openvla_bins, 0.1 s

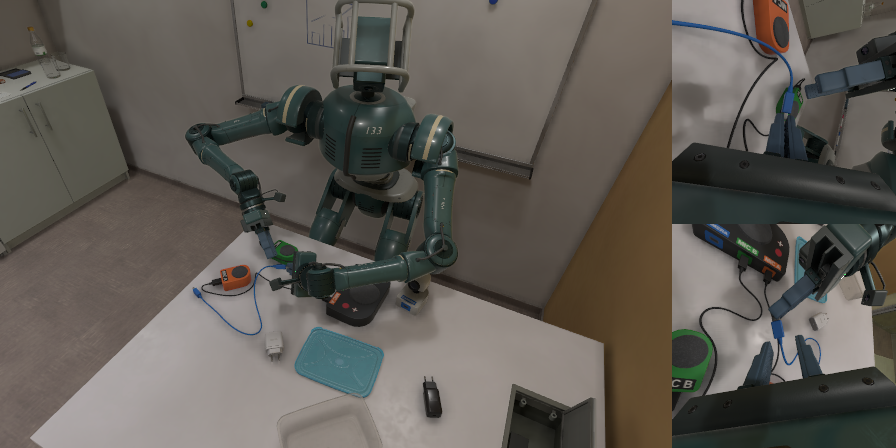R -178 80 1123, 36 93 1, -4 3 -100, 32. L -123 120 1122, -42 -6 90, 7 -100 -3, 3. Base. Camera 907, 3 -77 -64

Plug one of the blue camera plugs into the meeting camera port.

132 132 130 128 128 128 74 128 128 128 128 128 128 0 128 128 128
